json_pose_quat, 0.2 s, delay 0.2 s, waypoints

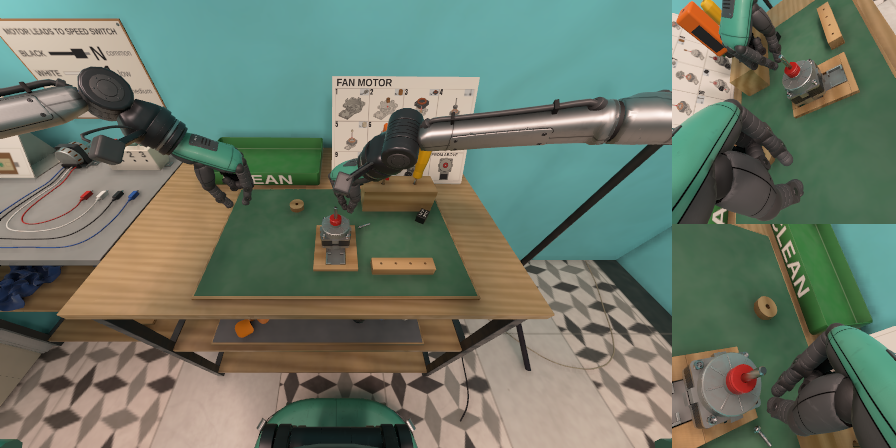R 523 -24 105, 5 -8 -100, 73 69 -1, 0, tips 15 38 125, 17 54 126, 6 44 71, -10 40 64, -22 39 57. L 486 200 154, 0 0 -100, -26 97 0, 7, tips 15 -31 125, 16 -62 126, 7 -44 74, -10 -40 66, -22 -39 60. Base. Head 0 39. Camera 149 0 453, 67 0 -74, 0 -100 0
{"right": {"position": [0.523, -0.024, 0.105], "rotation": [0.039, 0.396, 0.917, -0.024], "gripper": 0.000, "thumb": [0.015, 0.038, 0.125], "index": [0.017, 0.054, 0.126], "middle": [0.006, 0.044, 0.071], "ring": [-0.010, 0.040, 0.064], "little": [-0.022, 0.039, 0.057]}, "left": {"position": [0.486, 0.200, 0.154], "rotation": [0.001, -0.131, 0.991, -0.001], "gripper": 0.007, "thumb": [0.015, -0.031, 0.125], "index": [0.016, -0.062, 0.126], "middle": [0.007, -0.044, 0.074], "ring": [-0.010, -0.040, 0.066], "little": [-0.022, -0.039, 0.060]}, "base": [0.000, 0.000, 0.000], "head": [0.002, 0.682]}

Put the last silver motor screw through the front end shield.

{"right": {"position": [0.523, -0.023, 0.105], "rotation": [0.033, 0.396, 0.917, -0.022], "gripper": 0.068, "thumb": [0.015, -0.011, 0.124], "index": [0.015, 0.105, 0.124], "middle": [0.006, 0.043, 0.074], "ring": [-0.010, 0.040, 0.066], "little": [-0.021, 0.039, 0.059]}, "left": {"position": [0.486, 0.199, 0.154], "thumb": [0.015, -0.031, 0.124], "little": [-0.021, -0.039, 0.060]}, "base": [0.000, 0.000, 0.001], "head": [-0.002, 0.682]}
